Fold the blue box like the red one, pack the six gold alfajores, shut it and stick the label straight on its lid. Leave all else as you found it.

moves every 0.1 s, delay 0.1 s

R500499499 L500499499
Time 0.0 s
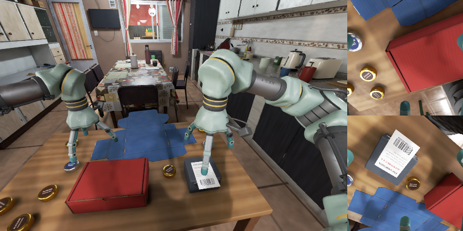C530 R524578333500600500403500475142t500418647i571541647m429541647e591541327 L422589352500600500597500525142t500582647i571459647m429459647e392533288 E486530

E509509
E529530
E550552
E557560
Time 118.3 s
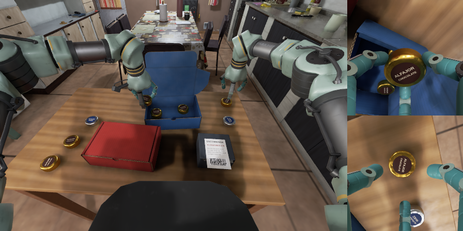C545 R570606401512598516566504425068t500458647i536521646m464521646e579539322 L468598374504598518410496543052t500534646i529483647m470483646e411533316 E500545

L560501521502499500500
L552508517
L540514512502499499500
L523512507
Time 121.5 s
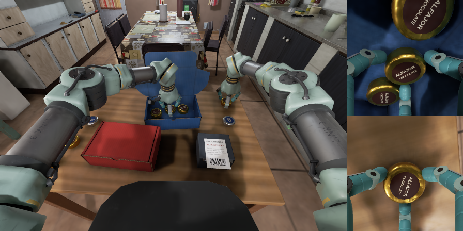C545 R570624404513598516569503428053t500465646i529517646m470517645e573553325 L493623387504598520409495542059t500538647i532482646m467481646e441552325 E500545

hold
L499490498
L499474497
R500487497 L498455494
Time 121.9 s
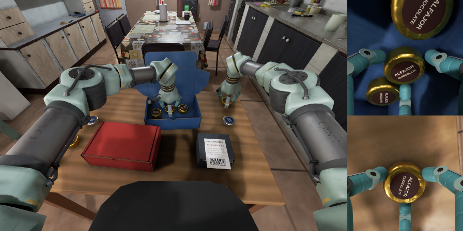C545 R570624404513598516569503428052t500465646i529517646m470517645e573553325 L492623387504598520409495542061t500539647i533481646m467481646e441552325 E500545

R500466497 L497442491i501499500
R500445497 L487444484499500500500
R498433495501502501500 L472457475498500500500
R496440485500509502500 L457475469497500500500t500501500m499499500
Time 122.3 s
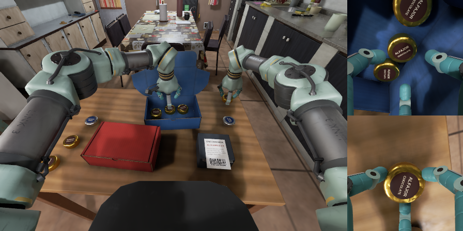C545 R570616403513598516569503427052t500465646i529517646m470517645e574547324 L491606384504598520409495542061t500539647i533481646m467481646e437540324 E500545

R493456471500520504500 L451489468496500500500
R491473458499531505500 L450496468496500500500
R489485447499540507500 L449499467495500500500
R487491441499546508500 L446500465495500500500t500501500i501499500m499500500
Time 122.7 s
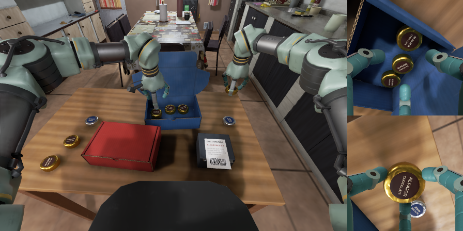C545 R569599396512598514553506416052t500465646i529517646m470517645e583533320 L476600374504599516409497542063t500540646i534481646m466480646e420534320 E500545

R480494442500550509500 L444500463495500500500
R471496449499552507500 L443499463496500500500
R457498466498552505500t500504500i496496499m506497499 L443500463496500500500
R446499481497552503500 L442500464495500500500t500501500i501500500m499499500
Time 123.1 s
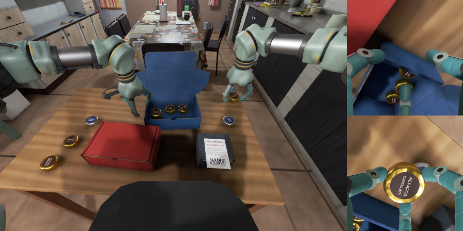C545 R562597377509599508498508400052t500465646i529517646m470517645e595527313 L457600361504599511409499542064t500540646i534480646m465480646e399534311 E500545

R437500493496552501500 L442500464495500500500
R435500497496551500500 L442500464495500500500
R434500498496551500500 L443500463495500500500
R435500498496550500500 L444499463495500500500i501499500
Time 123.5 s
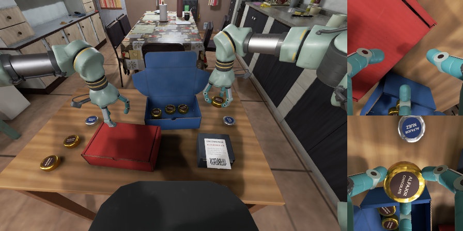C545 R543597372509600498440504420052t500465647i530516646m471517646e583528319 L438600348505600506409502542066t500541646i535480646m465480646e383534298 E500545

R436500497496551500500 L445499463495500500500
R437500498497550500500 L445499463496500500500
R437500498497550500500 L444499464496500500500
R437500498497550500500 L444499464496500500500t500501500m499499500
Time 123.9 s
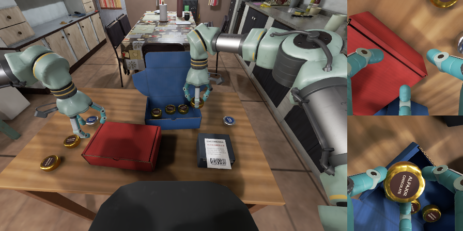C545 R520597371505599489405502469052t500465647i530516646m471517646e563532324 L418601335505600501409505542066t500541646i536479646m465479646e369537281 E500545

R437500497497551501500i494498499m504497499 L444499464495500501500i501500500
R440502497497549500500 L445500463495500501500
R449510497497542501500 L446503464495500500500
R461516497498532500500 L450510466496500500500
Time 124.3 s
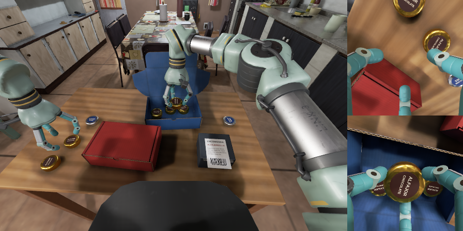C545 R498598370497599484404502529052t500465647i529517646m471517646e545537325 L398601323505600496409507542068t500542646i536479646m464479646e360541264 E500545

R478513498499519501500 L462524474497500500500
L476533483498500501500
R500500499 L489527492
L497514497
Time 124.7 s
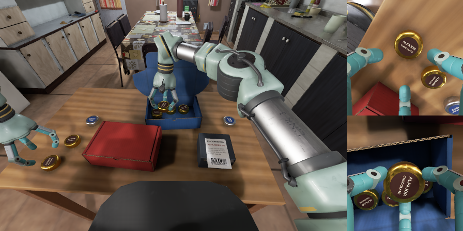C545 R487602370492598484417503555052t500465647i529517646m471517646e537542325 L384608313506599492409509541068t500542646i537479646m464479646e357547252 E500545

R502499498
L501499499
hold
hold
hold
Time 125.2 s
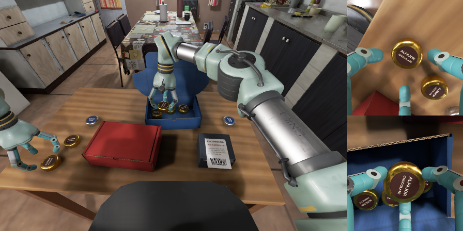C545 R487603370492598484417502555052t500465647i529517646m470517646e537542325 L383612312506599491409509541068t500542646i537479646m464479646e356549251 E500545

R503499498 L502498499
R504499499i496497499m506498499 L503498500
hold
hold
L501498499
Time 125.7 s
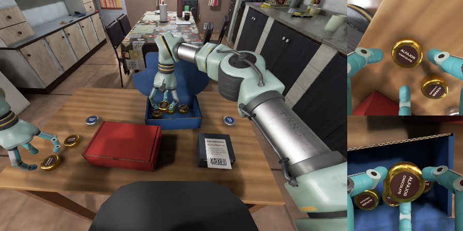C545 R487603371492598484417502555052t500465647i529517646m471517646e537542325 L383612312505599491409509541068t500542646i537479646m464479646e356548251 E500545

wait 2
R499516494 L501514498
R497533491m505496498 L501528498e502502506
R497545490 L501535498e501502506
R497543492500500500500 L501528499t500496500i497502500m503502500
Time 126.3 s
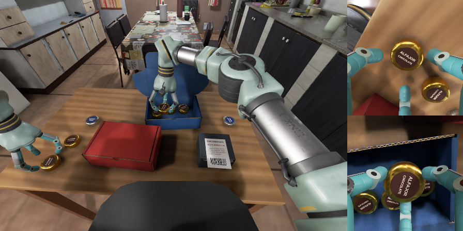C545 R487608370492598484417502555052t500465647i529517646m471517646e538545326 L383616312506599491409509541068t500542646i537479646m464479646e356549252 E500545

R499535494 L501516499t500489500i490505500m509506500
R500527495t500503499i496498499m504498499 Lt500497500i496502500m504503500
R501515496t500501500i499499500m501499500 Lt500498500
Rt500499500i501500500m499500500 Lt500499500i500500501m501501500
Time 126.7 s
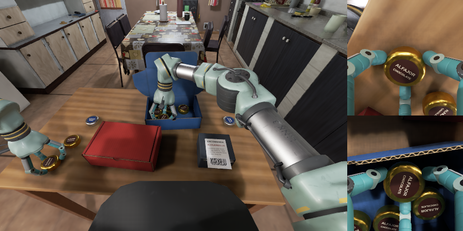C545 R486621367492598484417503555052t500465647i529517646m471517646e539553326 L383624312506599491409509541055t500535647i531482646m469482646e357550253 E500545

R501501499t500498500i502501500m498501500 Lt500495499i495503499m505503499
R501499499t500497500i503502500m497502500 Lt500493498i492505498m508504498
hold
Lt500494499m507504498
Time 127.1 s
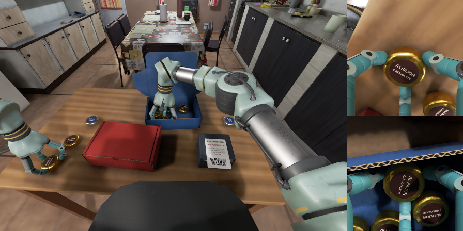C545 R486623368492598484417502555057t500462647i531518646m469518646e538554326 L383624312506599491409509541053t500534646i530483646m470483646e356550253 E500545

hold
hold
hold
R501496498i501501500
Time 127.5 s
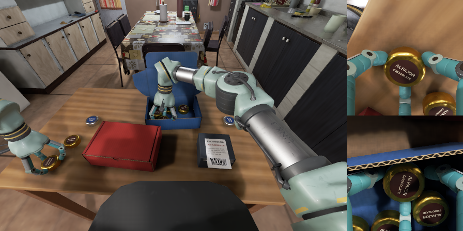C545 R486623368492598484417502555060t500461647i533519646m467519646e539554326 L383624312506599491409509541052t500533646i530483646m471483646e356550253 E500545

R502482499m499500500
R503465501 L501494499
R504448503 L501474499
R508441504501499500500t500499500m499501500 L501451499
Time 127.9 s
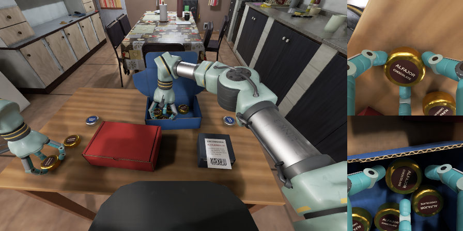C545 R486616368492598484417502555061t500461647i533519646m467519646e539551326 L383623312506599491409509541052t500533646i530483646m471483646e356550253 E500545

R522446498503495501500i501500500 L504435500
R539457492505491502500t500499500i501501500m499501500 L511433502500499500500
R554471485507488503500 L528449511499497500500
R561481481508486504500t500499500i501501500m499501500 L547468520499495499500e513475538
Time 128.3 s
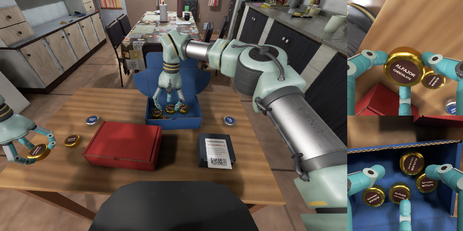C545 R495599368492599487413499549063t500460647i534520646m466520646e547539326 L385603313506600492409508540052t500533646i530483646m471483646e357546252 E500545

R563486479509485504500 L559486526499494499500
R563487479509484504500t500499500i501500500m499501500 L563495528499493499500
R562487478509484503500t500499500 L564498528499492499500
R562486478509484503500t500499500i501501500m499500500 L564499528499492498500
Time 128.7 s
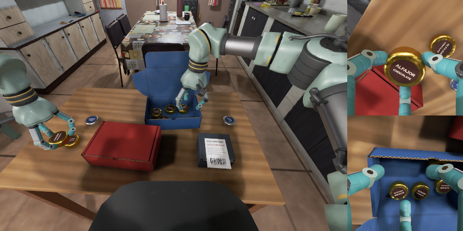C545 R516594362488599497406490532065t500460647i535520646m465520646e576533322 L404598322507599491406510533052t500533646i530483646m471483646e361538266 E500545

R563487479509484502500t500499500e564492468 L565499528500492498500
R563487479509484502500t500499500i502501500m498501500 L565499528500493498500
R563487479510484501500t500499500 L565499528500493499500
R563487479510485501500t500499500 L565499528500492499500
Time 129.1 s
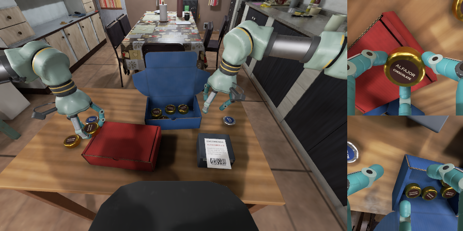C545 R537590356485599506402484512067t500459647i536521646m464521646e600530311 L426598333509599491404511525052t500533646i530483646m471483646e371535285 E500545

R563487479510485501500t500499500 L565499528500492499500e546497547
R559488480509486501500 L564498528500492498500
R541491485506490501500 L564498528500493498500
R520495492503495500500 L563499528499493498500
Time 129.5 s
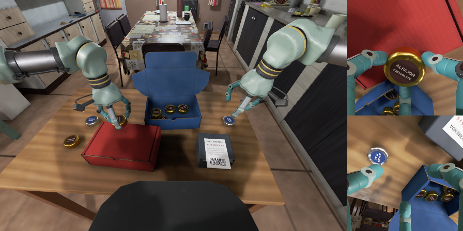C545 R558586349481597515402482492069t500458647i537521646m463521646e620531295 L448598344511599491402513515052t500533646i530483646m471483646e386534302 E500545

L563499528499493499500
L562500529499492499500i493503499m506505499
L563499528500492499500
L563498528500492498500
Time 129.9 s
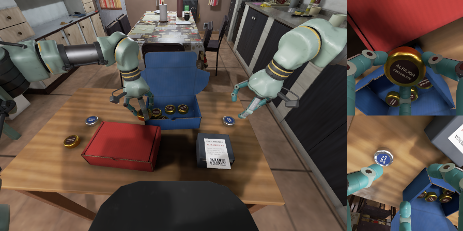C545 R561585348481597516402483490069t500458647i537521646m463521646e624532290 L471598354513599490401514506052t500533646i530483646m470483646e406535315 E500545

L563498527500493498500
L563499527500493498500
L563499527499492499500
L561500527499492499500
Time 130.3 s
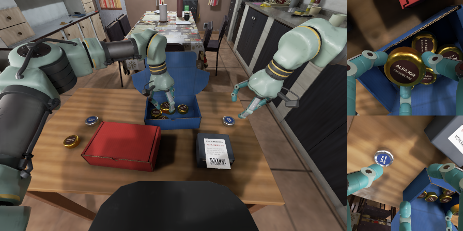C545 R561585348481597516402483490069t500458647i537521646m463521646e623532291 L493598365516598490401516497052t500533646i529482647m470484647e428537323 E500545

L554507524500493499500
L543514519501495499500
L526514512501497499500
hold
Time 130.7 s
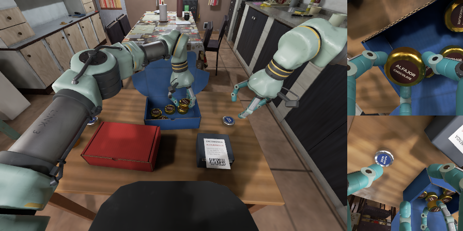C545 R561585348481597516402483490069t500458647i537521646m463521646e623532291 L511601374517598490402516489052t500533646i529482647m470484647e454541324 E500545

Li495504498m507503497
hold
hold
hold
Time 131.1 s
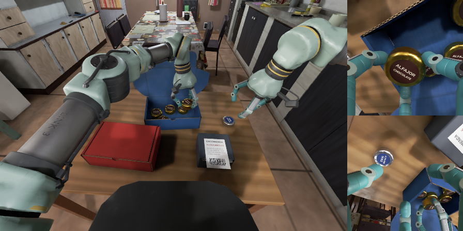C545 R561585348481597516402483490069t500458647i537521646m463521646e623532291 L513603375518598491402517489052t500534646i530483646m471483646e459543324 E500545

hold
R499499500 L498499497
R498499500 L497499496
hold
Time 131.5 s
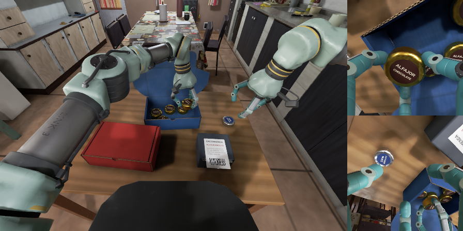C545 R561585348481597516402483490069t500458647i537521646m463521646e623532291 L513603375518598491402517489052t500534646i530483646m471483646e459543324 E500545

R498498499 L497498497
hold
hold
hold
L501516496
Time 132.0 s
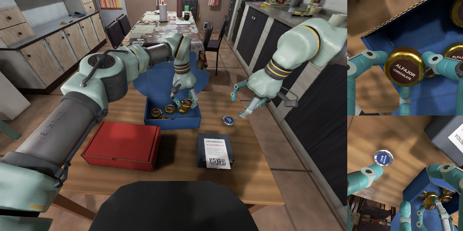C545 R561585349481597516402483490069t500458647i537521646m463521646e623532291 L513603374518598491402517489052t500534646i530483646m471483646e458543324 E500545

L504533495
L505545494
L505543495
L503536496
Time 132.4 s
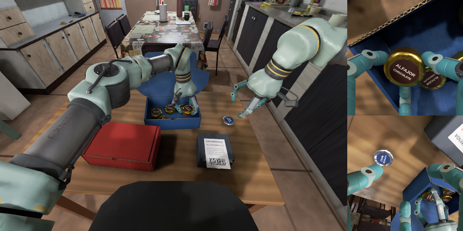C545 R561585349481597516402483490069t500458647i537521646m463521646e623532291 L514614374518598491402517488052t500534646i530483646m471483646e458548324 E500545

L501527496t500496499i495503499m504503499
L500515497t500499500i498501500m501501500
Lt500501500i501500500m499500500
L499500498t500502500i502499500m498499500
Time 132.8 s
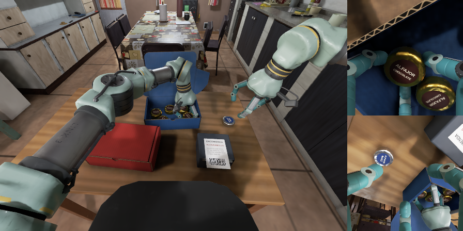C545 R561585349481597516402483490069t500458647i537521646m463521646e623532291 L515623373518598491402517489053t500534647i530482647m470483646e459555324 E500545

Lt500503500i503498500m497498500
Lt500503500
Lt500503500m499499500
Lt500503500
Lt500503500
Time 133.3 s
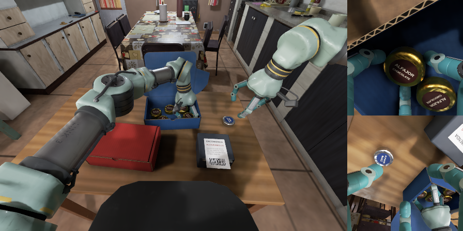C545 R561585349481597516402483490069t500458647i537521646m463521646e623532291 L515623373518598491402516489059t500537646i533481647m467481646e459556324 E500545

hold
L498496498
L497482499
L496465500
L493447501m499500500
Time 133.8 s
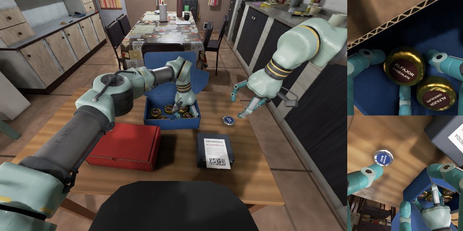C545 R561585349481597516402483490069t500458647i537521646m463521646e623532291 L515622373517598491402516489061t500539646i533481647m467481646e459555324 E500545

L488442500
L473450495500498501500
L457466489499496502500i501500500m499499501
L444482484499493503500
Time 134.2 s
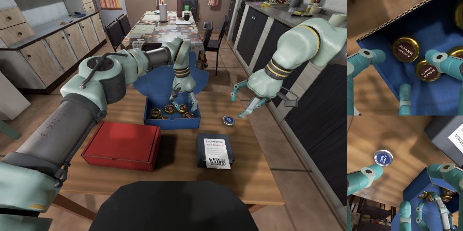C545 R561585349481597516402483490069t500458647i537521646m463521646e623532291 L511604374517598491402516488061t500539646i533480647m467481646e455543325 E500545

L438493482499493504500m499499500
L436498480499492504500
L436500479498492504500t500501500i501499500
L436499479498492504500
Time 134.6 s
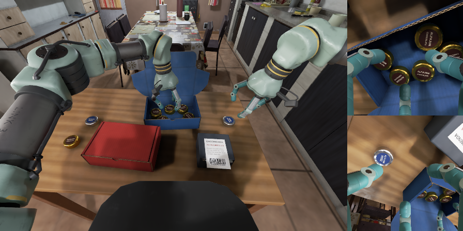C545 R561585349481597516402483490069t500458647i537521646m463521646e623532291 L491600368514599492403512480062t500539646i534481647m466480647e432538323 E500545

L436499480498493504500m499500500
L436499481499493505500
L436499481499492505500t500501500i501500500m499499500
L436500480499492505500
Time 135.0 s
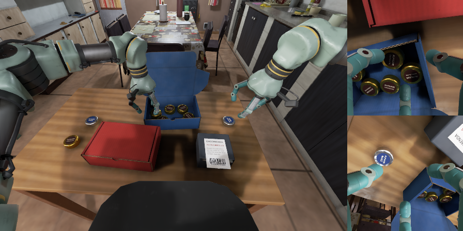C545 R561585349481597516402483490069t500458647i537521646m463521646e623532291 L469600361510599492405507471064t500540646i535480647m465480646e412536318 E500545

L437500480499492504500
L437500480499492504500
L437499480499492504500t500501500i501499500m499500500
L436499480499493504500
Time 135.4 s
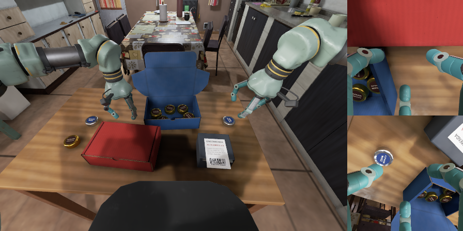C545 R561585349481597516402483490069t500458647i537521646m463521646e623532291 L447600354506599492408502461065t500541646i535480647m465479646e395535308 E500545

L437499481500493504500
L437500480500492505500
L437499481500492505500t500501500m499499500
L437499480500492505500
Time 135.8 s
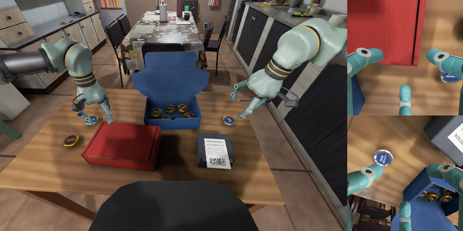C545 R561585349481597516402483490069t500458647i537521646m463521646e623532291 L425601347502600492412498453067t500541646i536479647m464479646e381534296 E500545

L437500481500492504500
L438504481500493504500
L442509482499493504500
L456523485499495504500
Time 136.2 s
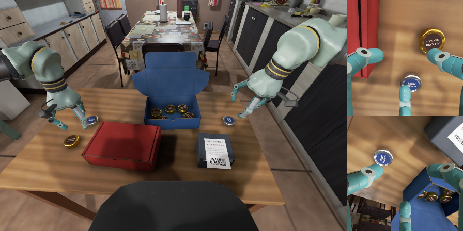C545 R561585349481597516402483490069t500458647i537521646m463521646e624532291 L403601341498600492417494445068t500542646i536479647m463479646e370536284 E500545

L471534490500496503500e492514491
L486529495
L495515498
hold
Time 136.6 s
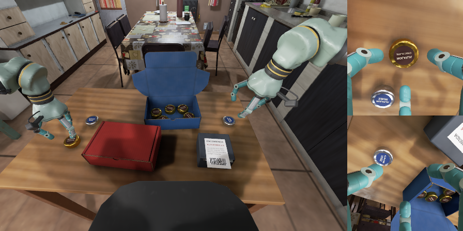C545 R561585349481597516402483490069t500458647i537521646m463521646e624532291 L390611337495599491420491440068t500542646i536479647m463479646e366540278 E500545

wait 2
R500499499
L501499499
L502499500
hold
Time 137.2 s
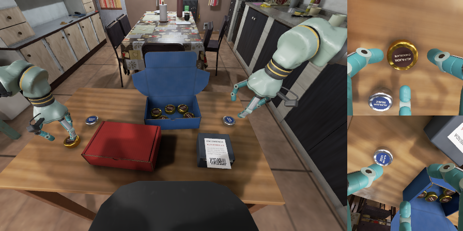C545 R561585349481597516402483490069t500458647i537521646m463521646e623532291 L390612337495599491420491440068t500542646i536479647m463479646e366540278 E500545

hold
hold
L501514499
L501529499
L501535498
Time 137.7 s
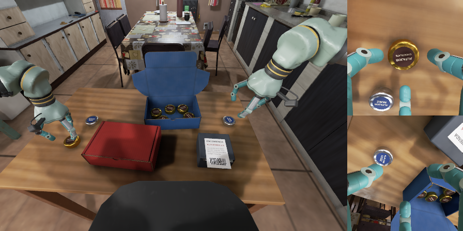C545 R561585349481597516402483490069t500458647i537521646m463521646e623532291 L390613337495599491420491440068t500542646i536479647m463479646e366541278 E500545

L501528499
L501516499
hold
hold
